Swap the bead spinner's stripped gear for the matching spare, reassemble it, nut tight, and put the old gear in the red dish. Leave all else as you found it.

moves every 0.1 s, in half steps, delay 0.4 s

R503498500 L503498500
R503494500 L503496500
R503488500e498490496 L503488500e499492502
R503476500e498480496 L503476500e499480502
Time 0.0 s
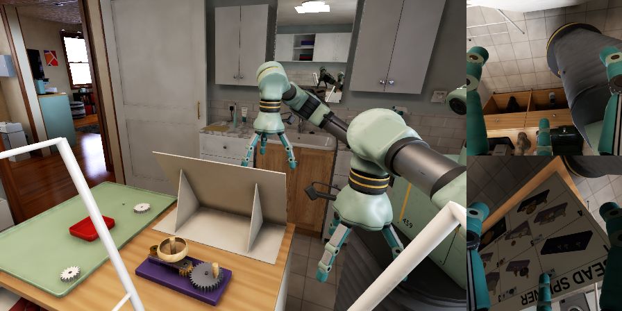C519 R527565433500600500504500400142t500418647i571541647m429541647e568530485 L559582349500600500496500600142t500582647i571459647m429459647e573535282

R503462500e497466498 L503462500e497466500
R503448500e495454497 L503448500e497452500
R503436500e498442496 L502436501e499442502
R503428500e500436493 L502428501e500436503
R503432500e500436493 L502432501e500438503
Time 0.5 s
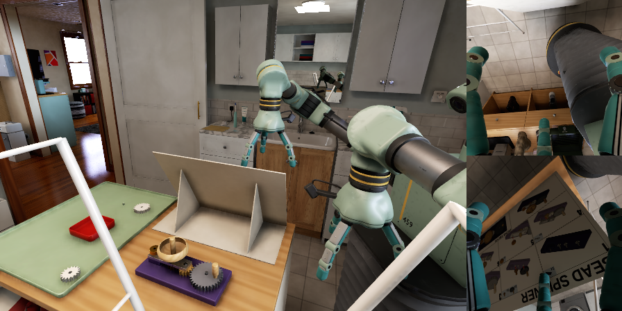C519 R527562433500600500504500400142t500418647i571541647m429541647e568527485 L559580349500600500496500600142t500582647i571459647m429459647e574532282

R503436500e499440494 L503436500e499442502
R503438500e498442496 L503440500e499444502
R503440500e497446498 L503442500e497446500
R503440500e497444498 L503440500e499444502
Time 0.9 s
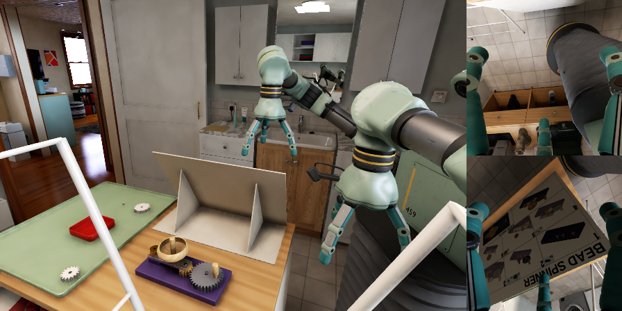C519 R527552433500600500504500400142t500418647i571541647m429541647e568518484 L559570349500600500496500600142t500582647i571459647m429459647e574523282

R503442500e497446498 L503442500e497444500
R503440500e497444498 L503440500e499442502
R503442500e497444498 L503442500e497444500
R503440500e497442498 L503440500e497442500
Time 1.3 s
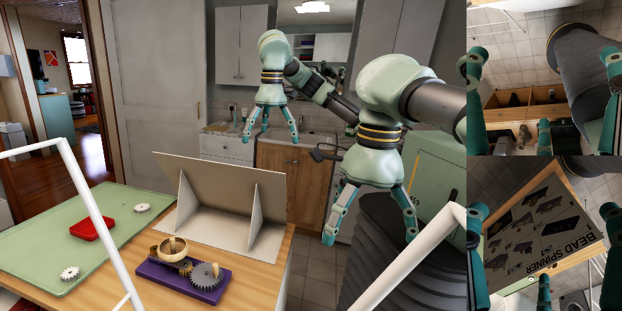C519 R527543433500600500504500400142t500418647i571541647m429541647e568509484 L559561349500600500496500600142t500582647i571459647m429459647e574514282

R503436500e498440496 L503434500e499440502
R502436501e498442496 L503436500e499442502
R503440500e497444498 L503440500e497444500
R503440500e495444497 L504442501e497444500
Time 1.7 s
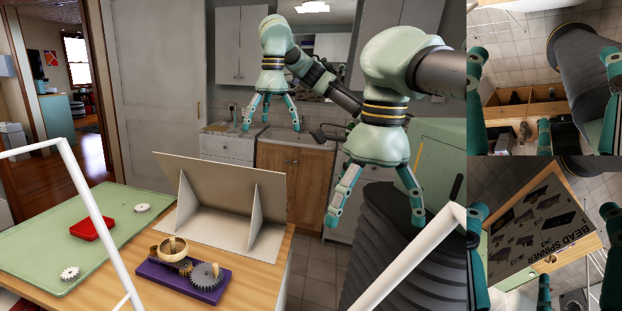C519 R527535433500600500504500400142t500418647i571541647m429541647e568500484 L559552349500600500496500600142t500582647i571459647m429459647e574505282

R503440500e497442498 L503440500e497442500
R503436500e497440498 L503438500e497440500
R503436500e497440498 L503436500e497440500
R504436501e497440498 L503436500e497440500
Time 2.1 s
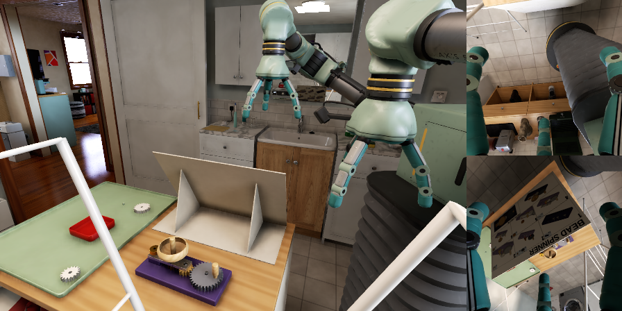C519 R527525433500600500504500400142t500418647i571541647m429541647e568491484 L559543349500600500496500600142t500582647i571459647m429459647e574496282

R503442500e496444499 L503442500e497444500
R503452500e493452500 L503452500e494452501
R503466500e493466500 L502466501e494466501
hold
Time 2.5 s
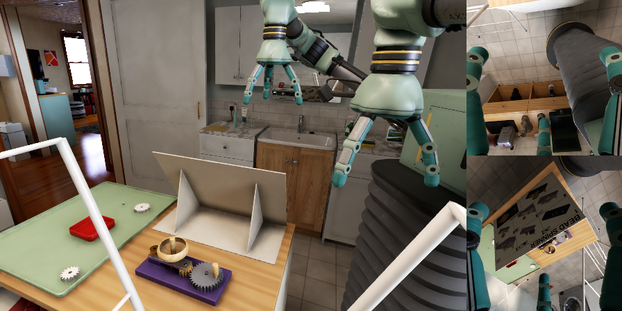C519 R527516433500600500504500400142t500418647i571541647m429541647e568481484 L559533349500600500496500600142t500582647i571459647m429459647e574487282

hold
hold
hold
hold
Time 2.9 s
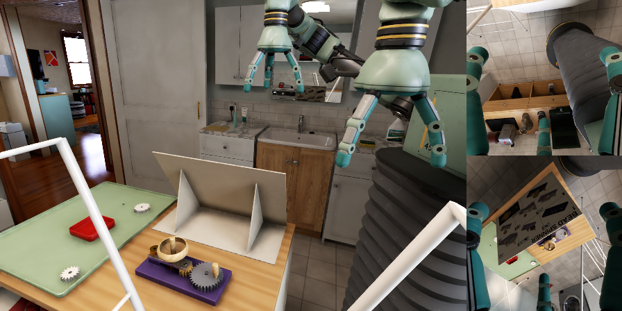C519 R527510433500600500504500400142t500418647i571541647m429541647e568475485 L559527349500600500496500600142t500582647i571459647m429459647e573480282

hold
B499498503
B498494507
L504496501 B496489513
B494485518
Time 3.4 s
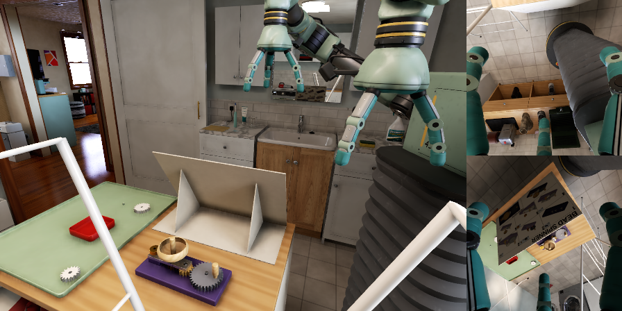C519 R527510433500600500504500400142t500418647i571541647m429541647e568475485 L559527349500600500496500600142t500582647i571459647m429459647e573480282

L505496506 B492481523
B491477528
B490473533
B488469538
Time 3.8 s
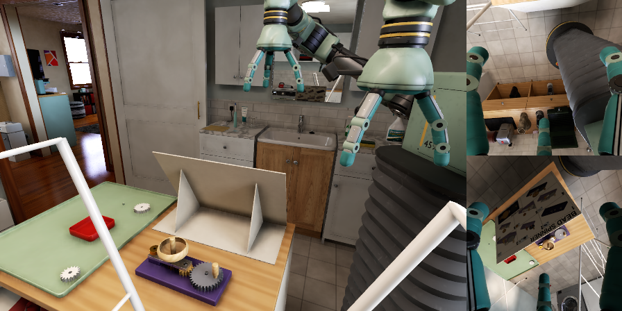C519 R527510432500600500508500400142t500418647i571541647m429541647e566475486 L562527350500600500492500600142t500582647i571459647m429459647e578480283

B487465543
B486461548
B485457552
B483454556
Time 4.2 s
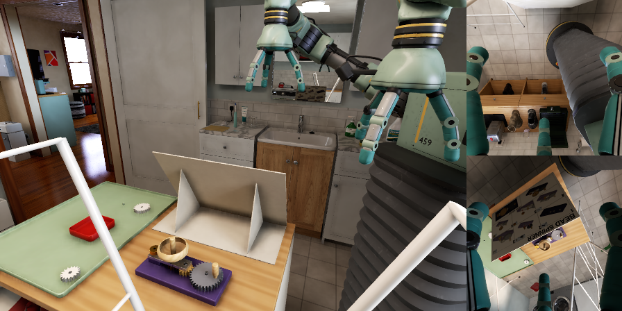C519 R527510432500600500516500401142t500418647i571541647m429541647e561475489 L569527353500600500484500599142t500582647i571459647m429459647e591480288

B482451560
B481447564
B481444567
B480441570
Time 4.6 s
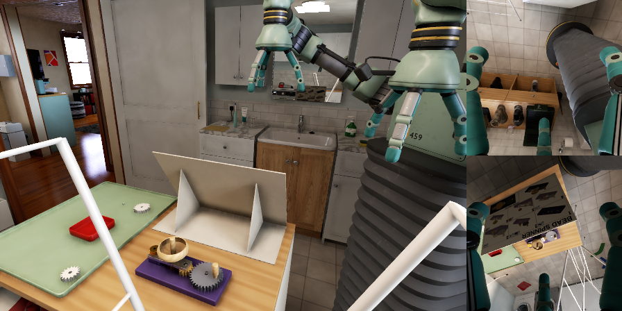C519 R526510431500600500531500405142t500418647i571541647m429541647e552475493 L579527359500600500469500595142t500582647i571459647m429459647e611480299

B479439574
B478436577
B478434580
B478432582
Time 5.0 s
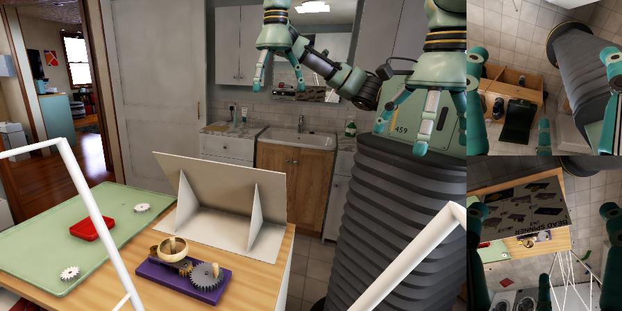C519 R527510431500600500548500412142t500418647i571541647m429541647e539475496 L592527370500600500452500588142t500582647i571459647m429459647e635480317

B477430584
B476429585
B476428587
B477426588
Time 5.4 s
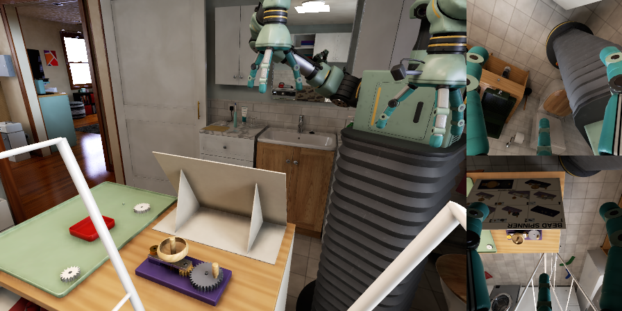C519 R526510430500600500567500425142t500418647i571541647m429541647e524475497 L604527386500600500433500574142t500582647i571459647m429459647e658480343

B476425589
B476425590
B476425590
B476425590
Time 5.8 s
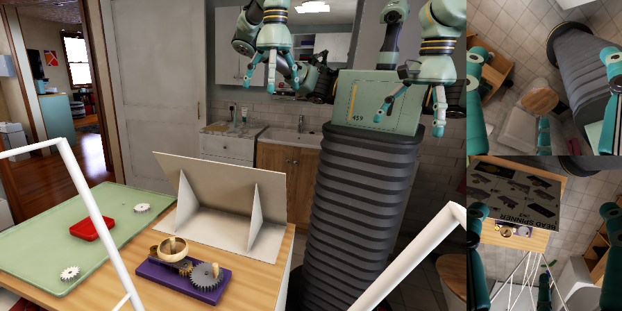C519 R526510430500600500583500444142t500418647i571541647m429541647e508475493 L613527406500600500417500556142t500582647i571459647m429459647e675480378

B476426590
B476426589
B476427588
B476428586
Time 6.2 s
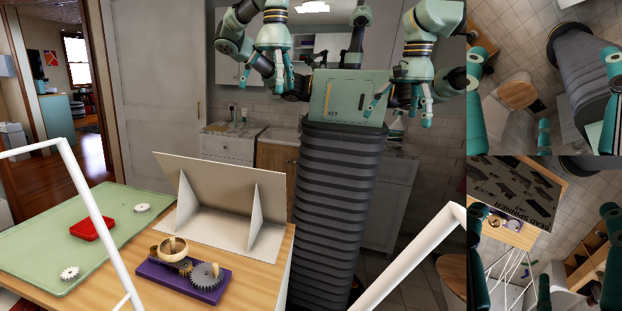C519 R526510429500600500595500467142t500418647i571541647m429541647e492475486 L616527428500600500405500533142t500582647i571459647m429459647e683480417

B477429585
B477431583
B478433581
B478435579
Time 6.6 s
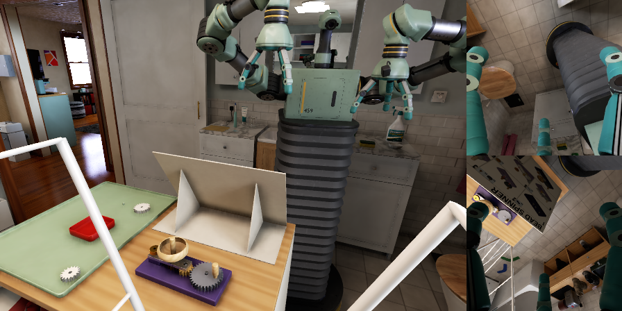C519 R527510428500600500600500492142t500418647i571541647m429541647e480475475 L613527450500600500400500508142t500582647i571459647m429459647e682480456

B479437576
B479439573
B480442569
B481445566
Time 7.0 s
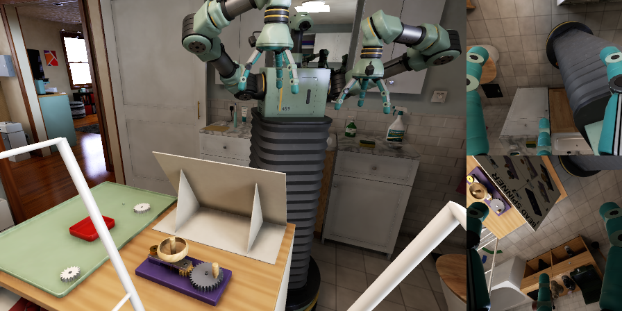C519 R527510427500600500599500516142t500418647i571541647m429541647e471475462 L606527469500600500401500484142t500582647i571459647m429459647e672480491

B482449563
B483452559
B484455554
B485458550
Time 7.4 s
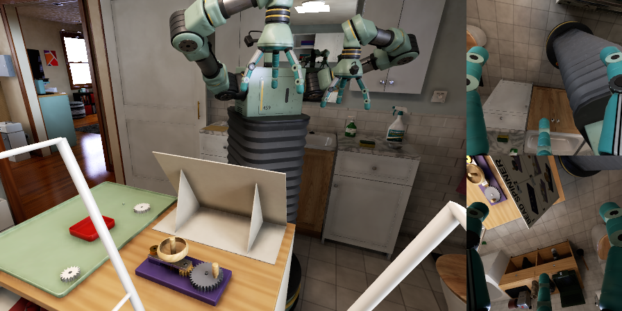C519 R527510427500600500594500535142t500418647i571541647m429541647e465475449 L597527483500600500406500465142t500582647i571459647m429459647e657480518

B486462546
B488466541
B489470536
B490475531
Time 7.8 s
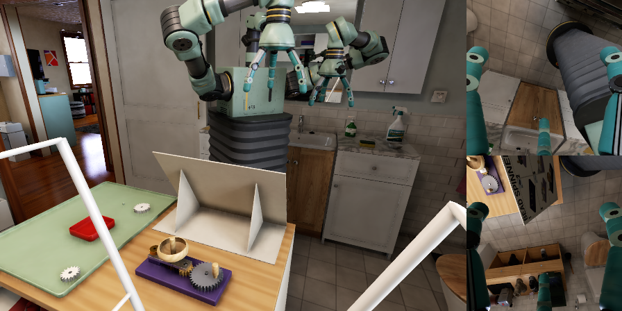C519 R528510426500600500587500550142t500418647i571541647m429541647e463475439 L587527493500600500413500450142t500582647i571459647m429459647e641480537

B492479527
B493483522
B495487516
B496491510
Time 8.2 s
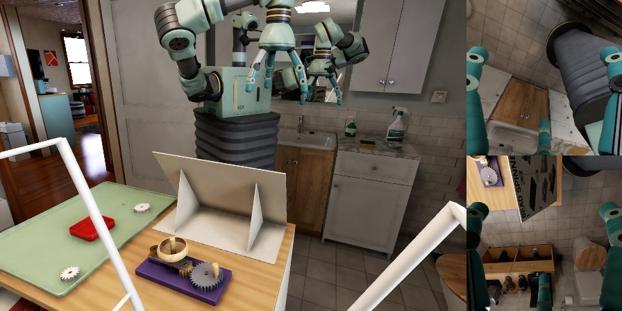C519 R528510426500600500581500559142t500418647i571541647m429541647e462475432 L580527499500600500419500441142t500582647i571459647m429459647e629480549

B498495506
hold
hold
R499500502t500501500i499500500m501500500
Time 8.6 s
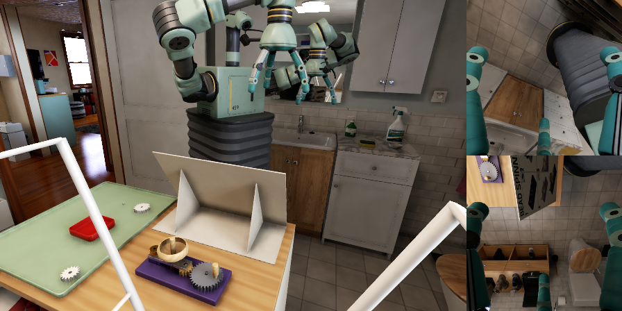C519 R528510426500600500578500563142t500418647i571541647m429541647e462475428 L577527501500600500422500437142t500582647i571459647m429459647e623480553

R484508491500492500500t500509500i492496500m508496500
R463522477500484500500t500512500i490494500m510494500
R436538455500472500500t500511500i491494500m509494500
R414554438500462500500t500507499i491495499m509495499
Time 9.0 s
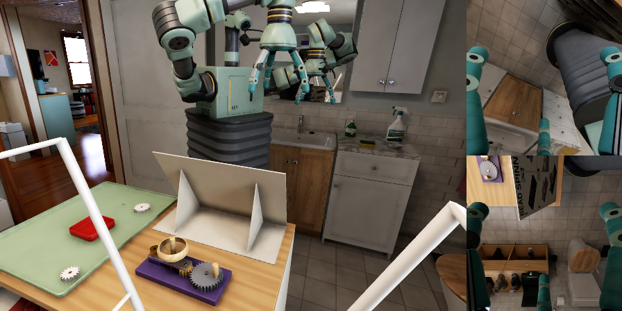C519 R529510426500600500578500563142t500418647i570541647m429541647e462475428 L577527502500600500422500437142t500582647i571459647m429459647e622480554

R399564428500454500500t500506500i491495500m509495500
R394570421500450500500t500505500i491495500m509495500
R391572422500448500500t500506500i490494500m510494500
R391572422498448499500t500507500i490494500m510494500
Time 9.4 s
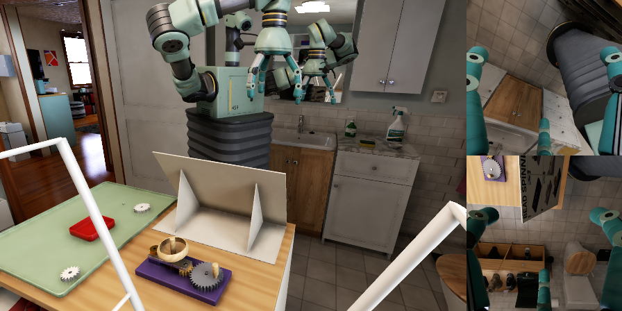C519 R521515421500600500570500572119t500432647i558534647m442534647e455478426 L577527502500600500422500437142t500582647i571459647m429459647e622480554

R391574422498450499500t500508500i490494500m510494500
R391576422498450499500t500508500i490494500m510494500
R393584426500452500500t500508500i490494500m510494500
R398592434499452502500t500508500i490494500m510494500
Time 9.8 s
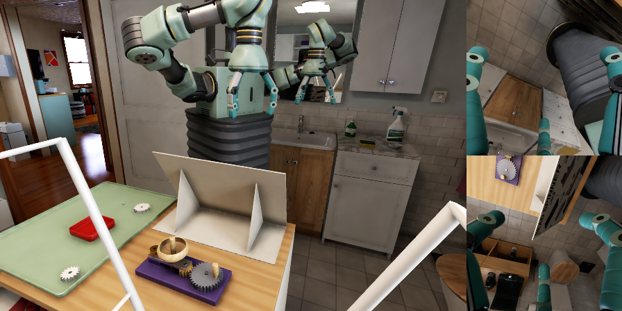C519 R505526408500600500548500588095t500440647i546527647m454527647e439486425 L576527502500600500422500437142t500582647i571459647m429459647e622480554

R404604443499456502500t500509500i489494500m511494500
R411612453497460500500t500512500i489494500m511494500
R417622464497464500500t500512500i489494500m511494500
R424628476498468499500t500512500i495497500m505497500
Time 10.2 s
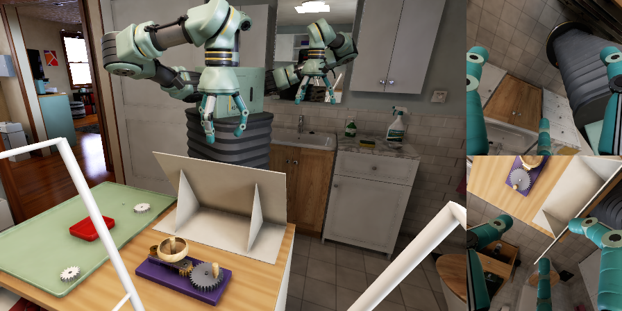C519 R489539397501600501524499597070t500450647i535520647m465520647e426494426 L576527502500600500422500437142t500582647i571459647m429459647e622480554

R431634486500472500500t500512500i495497500m505497500
R439638494500476500500t500513500i496498500m504498500
R443638497500480500500t500504499i494496498m506496498
R450632499498482499500t500514494i480488490m520488490
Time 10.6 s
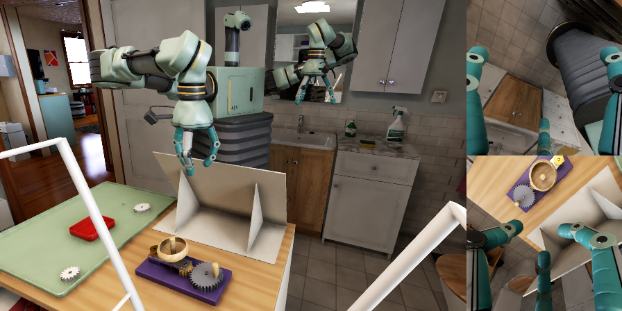C519 R475557390500600500504500600042t500465647i523513647m477513647e416504428 L576527502500600500422500437142t500582647i571459647m429459647e622480554

R457610499498484499500t500504499i495497498m505497498
R466584500497488500500t500513495i488493493m512493493
R479552502t500496503i510506505m490506505
hold
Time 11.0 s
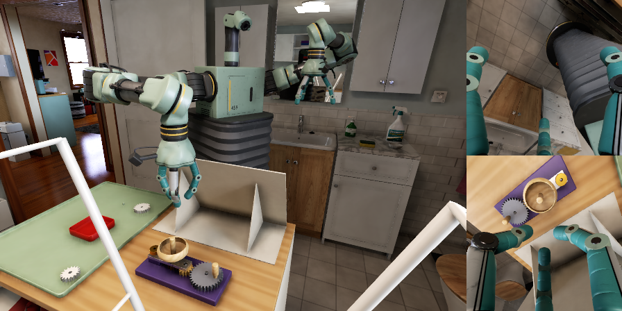C519 R466579388500600501492499600020t500477645i514508644m486508644e410513431 L576527502500600500422500437142t500582647i571459647m429459647e622480554

R497508505500498500500
Rt500498501
hold
Ri501501500m499501500
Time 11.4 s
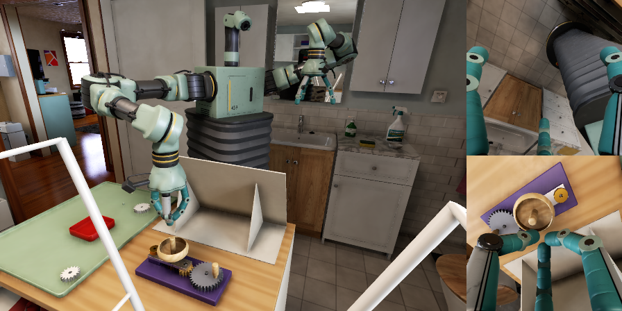C519 R462590388500600500487500599019t500480645i514508645m486508645e408517432 L576527502500600500422500437142t500582647i571459647m429459647e622480554

hold
hold
R499494504
R501492506
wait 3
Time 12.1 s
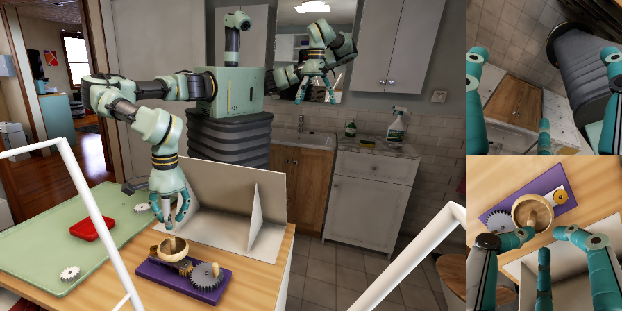C519 R462590388500600500486500599028t500478647i519511647m481511647e408517432 L576527502500600500422500437142t500582647i571459647m429459647e622480554

hold
R507504483
R513512468
R514532466e543502476
R510550475
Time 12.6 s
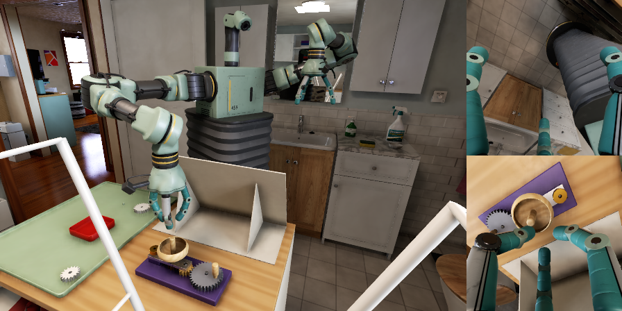C519 R462590388500600500486500599028t500478647i519511647m481511647e408517432 L576527502500600500422500437142t500582647i571459647m429459647e622480554

R505560489
R501556498
R499538502
R499520504
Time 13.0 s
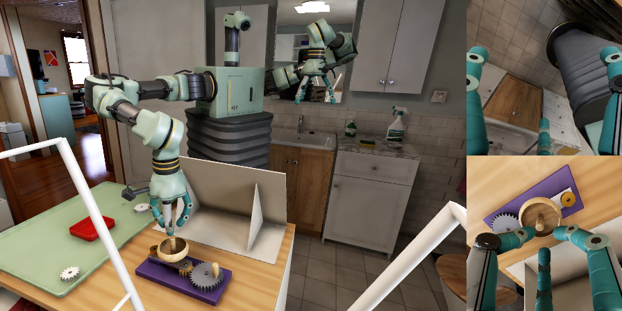C519 R464594384500600501486499599028t500478647i519511647m481511647e412517429 L576527502500600500422500437142t500582647i571459647m429459647e622480554

hold
Rt500504500i497498500m503498500
Rt500505500i496497500m504497500
Rt500505500i496497500m504497500
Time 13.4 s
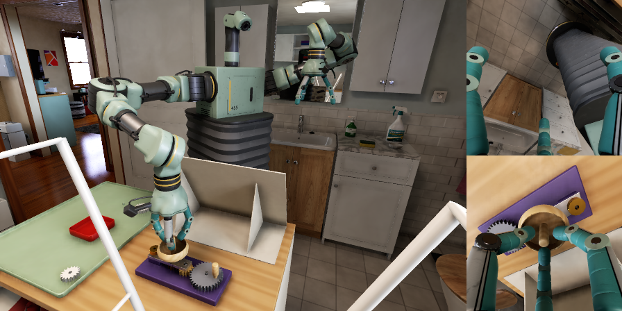C519 R464602383500600500486500599028t500478647i519511647m481511647e414519428 L576527502500600500422500437142t500582647i571459647m429459647e622480554

Rt500505500i496497500m504497500
Rt500505500i495498500m505498500
Rt500505500i495498500m505498500
Rt500505500i495497500m505497500
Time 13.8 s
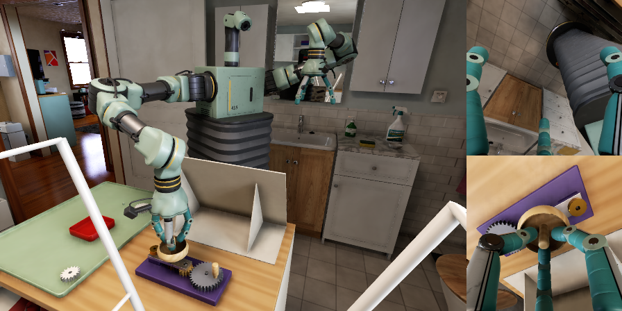C519 R464602383500600500486500599019t500483647i516509647m484509647e414519428 L576527502500600500422500437142t500582647i571459647m429459647e622480554

Rt500501499i497498498m502498498
Rt500504497i493496496m507496496
Rt500508495i490494493m511494493
R500496503i489494494
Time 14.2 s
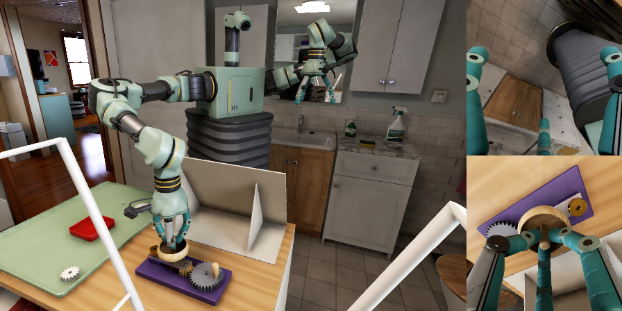C519 R464602383500600500486500599011t500487647i512507648m488507648e414519428 L576527502500600500422500437142t500582647i571459647m429459647e622480554

R500484503t500508496i490494494
R500472503
R500464503
R499462504
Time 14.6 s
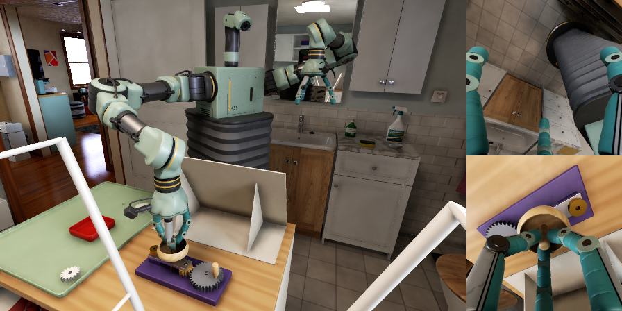C519 R464602383500600500486500599009t500488646i511506646m489506646e414519428 L576527502500600500422500437142t500582647i571459647m429459647e622480554

R499472504
hold
hold
R500494503
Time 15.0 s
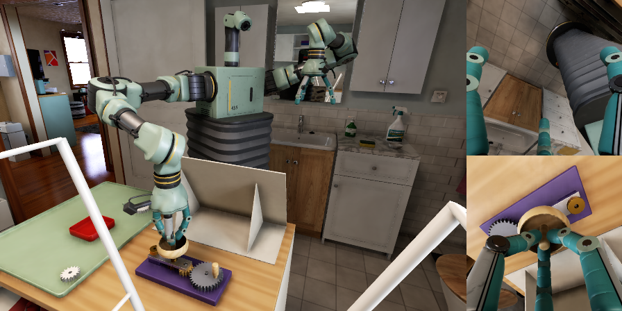C519 R464598383500600500486500599009t500488646i511506646m489506646e413518428 L576527502500600500422500437142t500582647i571459647m429459647e622480554

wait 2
R482496497500518500500
R464496492499538502500
R434496483499568502500
R412496475500592500500
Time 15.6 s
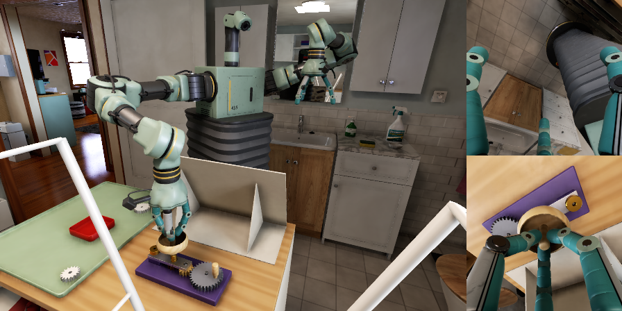C519 R464596383500600500486500599009t500488646i511506646m489506646e413518429 L576527502500600500422500437142t500582647i571459647m429459647e622480554

R395496468500610500500
R385496466500620500500
R380496465499624502500
R382500467499624502500
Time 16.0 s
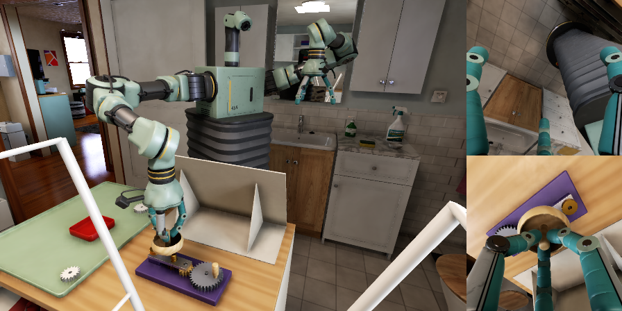C519 R458596381500600500507500600009t500488646i511506646m489506646e410518431 L577527502500600500422500437142t500582647i571459647m429459647e622480554

R392518469499614502500
R409538473499596502500
R437566483499566502500
R464582492e525524481
